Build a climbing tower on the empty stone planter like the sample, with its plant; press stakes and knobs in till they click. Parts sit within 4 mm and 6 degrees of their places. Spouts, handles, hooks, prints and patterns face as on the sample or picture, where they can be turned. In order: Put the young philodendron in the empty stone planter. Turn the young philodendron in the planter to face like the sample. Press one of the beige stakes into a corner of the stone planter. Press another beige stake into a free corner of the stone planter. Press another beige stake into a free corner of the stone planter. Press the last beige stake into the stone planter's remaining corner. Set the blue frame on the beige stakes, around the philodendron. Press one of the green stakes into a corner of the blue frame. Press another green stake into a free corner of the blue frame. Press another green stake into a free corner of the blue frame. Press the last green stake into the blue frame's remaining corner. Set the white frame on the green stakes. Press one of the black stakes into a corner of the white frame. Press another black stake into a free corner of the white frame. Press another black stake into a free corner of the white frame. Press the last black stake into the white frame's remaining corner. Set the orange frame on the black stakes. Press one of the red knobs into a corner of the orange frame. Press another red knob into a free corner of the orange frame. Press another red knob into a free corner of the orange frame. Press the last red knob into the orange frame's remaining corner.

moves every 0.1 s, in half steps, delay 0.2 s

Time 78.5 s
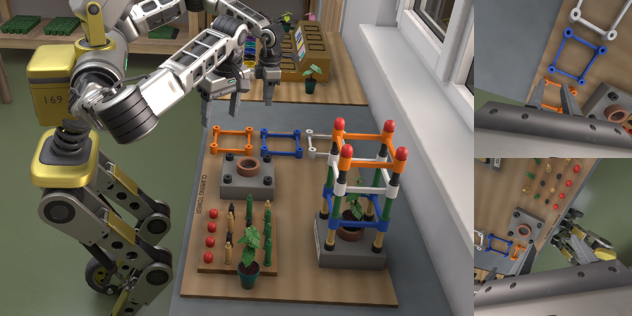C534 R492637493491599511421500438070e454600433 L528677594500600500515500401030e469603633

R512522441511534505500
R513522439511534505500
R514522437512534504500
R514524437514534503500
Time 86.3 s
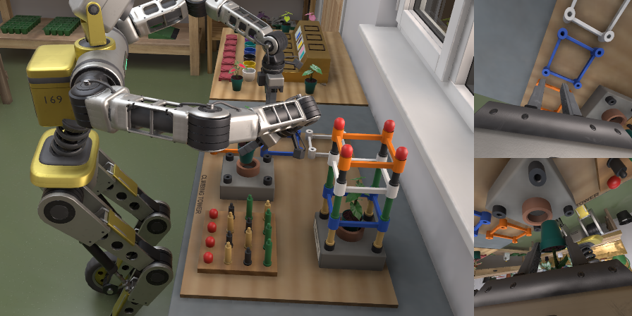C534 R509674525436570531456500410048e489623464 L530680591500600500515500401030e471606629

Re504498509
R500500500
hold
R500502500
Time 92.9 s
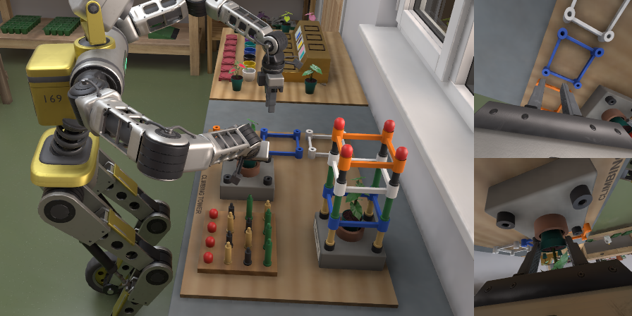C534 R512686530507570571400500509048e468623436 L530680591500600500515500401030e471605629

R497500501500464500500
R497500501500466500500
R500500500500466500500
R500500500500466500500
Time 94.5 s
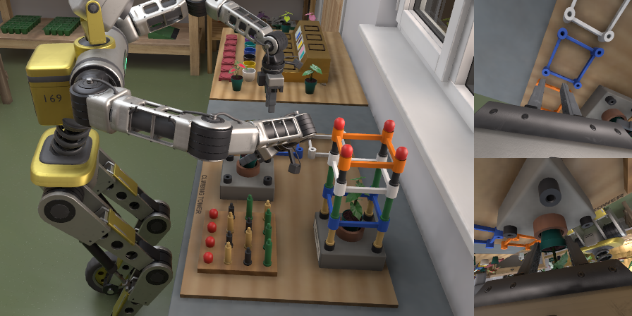C534 R511686529441570540443500418048e489629464 L530680591500600500515500401030e471605629

R498500499500482500500
R498502499500488500500
hold
hold
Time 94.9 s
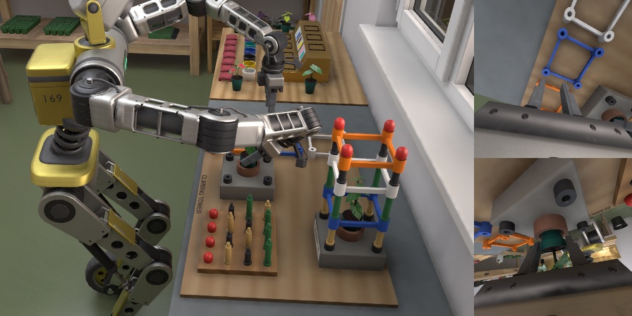C534 R511686529435570527461500408048e491630471 L530680591500600500515500401030e471605629

hold
R500502500500500500512
hold
R500500500
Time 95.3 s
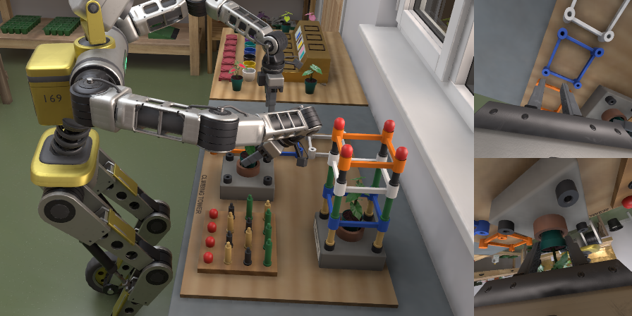C534 R511686529434571526463500407048e492630472 L530680591500600500515500401030e471605629

hold
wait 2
R508490497
R520474492
R530460489
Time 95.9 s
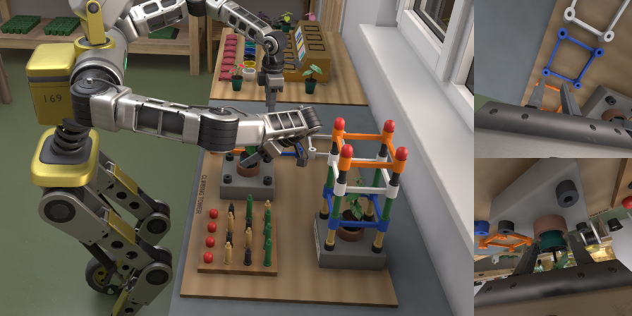C534 R511686529434571526463500407060e492630472 L530680591500600500515500401030e471605629

R536452487
R530446489e505472521 Le498500499
R517442493
R506428496
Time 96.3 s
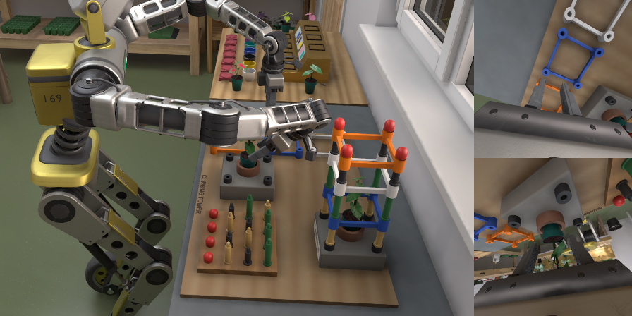C534 R517679527434571526463500407060e493627475 L530680591500600500515500401030e471605629

R503410499
R502406496499498497500
R501418489498496495500
R501448476499490488497
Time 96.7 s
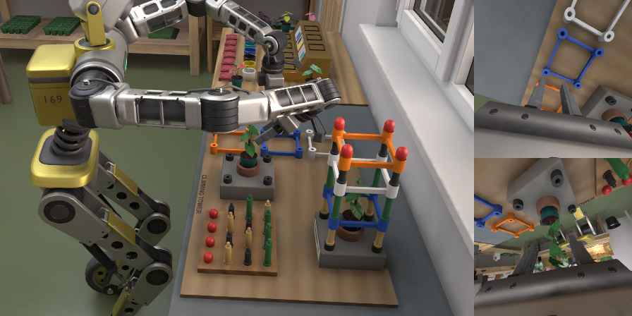C534 R519663526434571526463500407060e493620476 L530680591500600500515500401030e471605629

R502486461500484478500
R503518450498480472497e481478454
R505534446497480470500
R507542447497478470497
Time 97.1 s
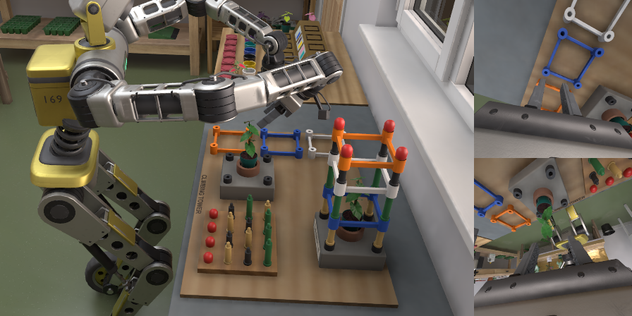C534 R519651521440577521470502405057e490613473 L530680591500600500515500401030e471605629

R507548447497478470500
R507552447497478470497
R507552447499478470500
R507554450499480470497
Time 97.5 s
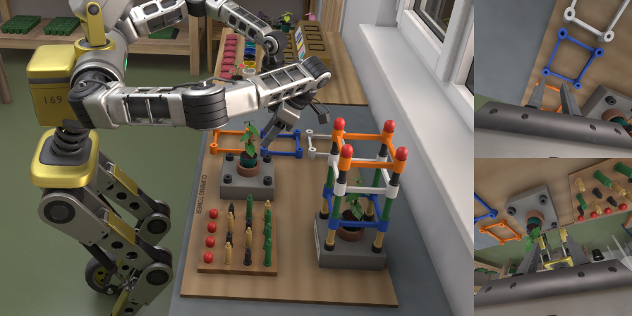C534 R521660509457590511487505401052e486611461 L530680591500600500515500401030e471605629

R507556450497480470500
R507558450497478470497
R507562450497478470500
R506572454497482474497
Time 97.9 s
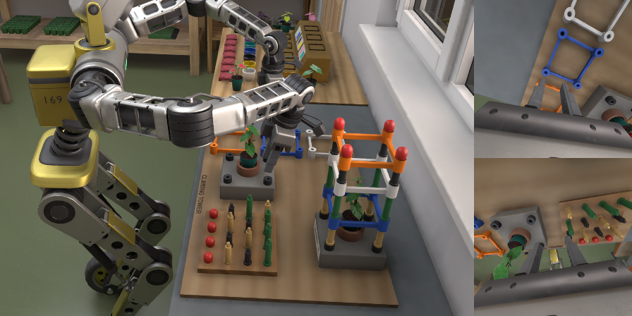C534 R522672498477597504504505400046e479614450 L530680591500600500515500401030e471605629

R504582462497486479500e475526469
R504586475499490484497e483522480
R503578490
R501564498500498500497
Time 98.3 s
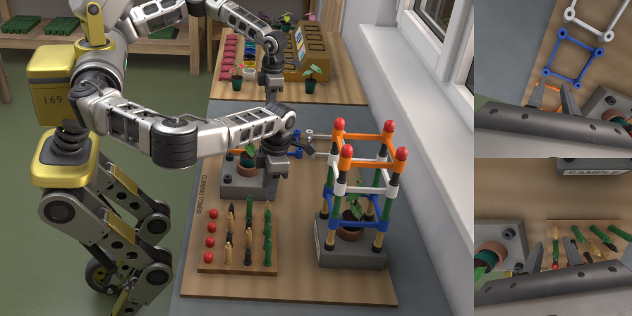C534 R523688488497600500519501402040e472620441 L530680591500600500515500401030e471605629

R500548500500500500500
R500530500500500500497
hold
hold
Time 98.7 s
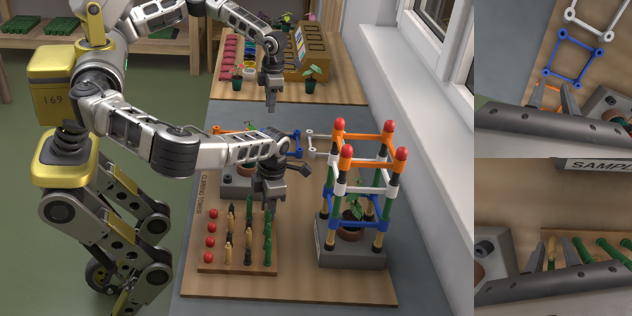C534 R524702487500600500522500402034e473625441 L530680591500600500515500401030e471605629

hold
hold
R499498502
R498498504500500500470
R498498504
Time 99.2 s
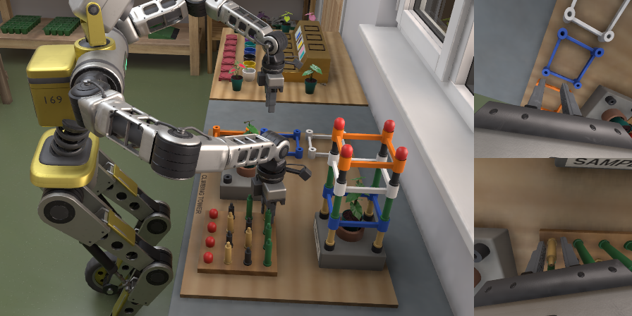C534 R524703487500600500522500402031e473625441 L530680591500600500515500401030e471605629

hold
hold
R500496500
R502480501
R505462507
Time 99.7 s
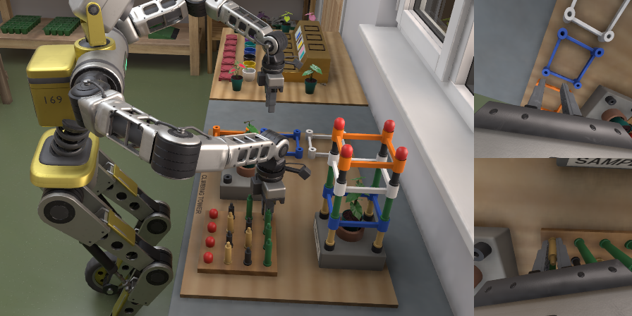C534 R523703487500600500522500402014e473625441 L530680591500600500515500401030e471605629

R520450528
R535444551
R543444571
R545446583
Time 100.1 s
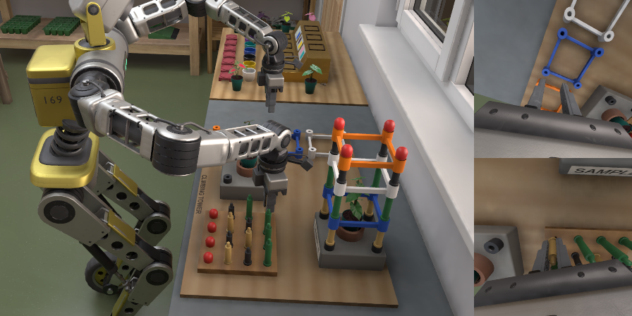C534 R525696490500600500522500402014e474623442 L530680591500600500515500401030e471605629

R537450591499500497500e543472571
R525452593
R508454596
R491462598
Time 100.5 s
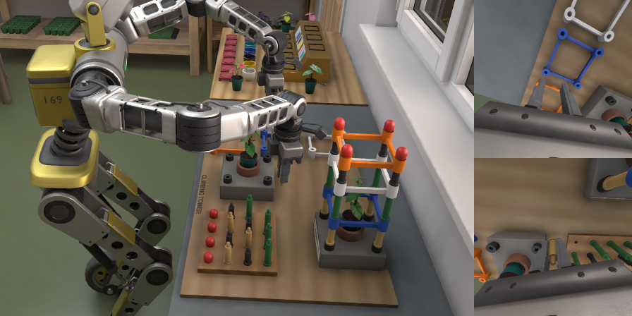C534 R534684507500600500522500402014e484618456 L530680591500600500515500401030e471605629

R473474598
R461490595
R463518578
R469542556e511508537
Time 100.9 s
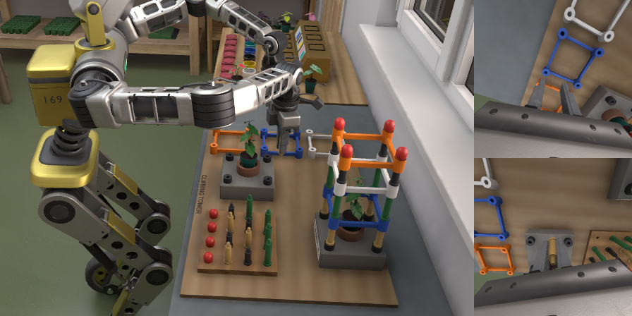C534 R533676529500600499522499402014e490614471 L530680591500600500515500401030e471605629

R482548531e507514522
R494538512
R498522504
R500508500
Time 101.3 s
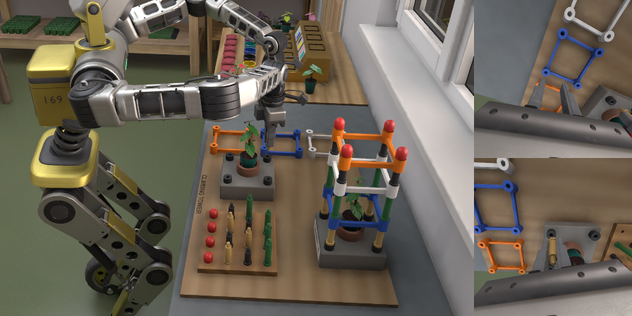C534 R526682542501600499522499402014e493615479 L530680591500600500515500401030e471605629

hold
hold
R500508500
R500514500
